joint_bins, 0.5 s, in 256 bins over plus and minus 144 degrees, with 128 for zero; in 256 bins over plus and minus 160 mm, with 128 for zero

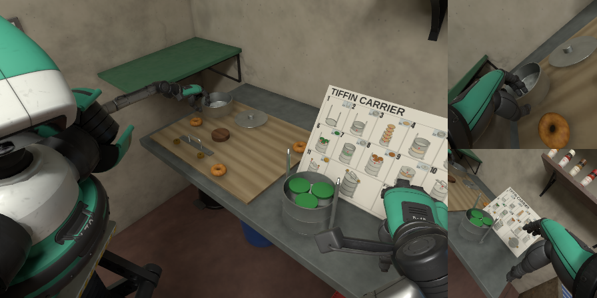R joints 84 7 -37 48 88 -75 -50, 651 38 278, 8 38 -92, 20 90 39, 96, tips 15 -12 123, 21 106 124, 4 106 125, -13 107 122, -28 104 102. L joints 125 143 -109 82 85 -30 -20, 143 818 62, 23 25 -94, -64 -68 -34, 25, tips 15 -27 124, 23 -67 125, 6 -67 125, -10 -40 66, -21 -39 60. Torso joints 235. Base. Camera 483 -313 706, -19 78 -60, 98 16 -10

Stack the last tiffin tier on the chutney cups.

128 128 128 128 128 128 128 255 128 128 128 128 128 128 128 128 128 128 128 128 128 128 128 128 128 128 128 128 128 128 41 128 125 128 128 133 128 128 132 128 128 128 128 128 128 128 128 128 128 128
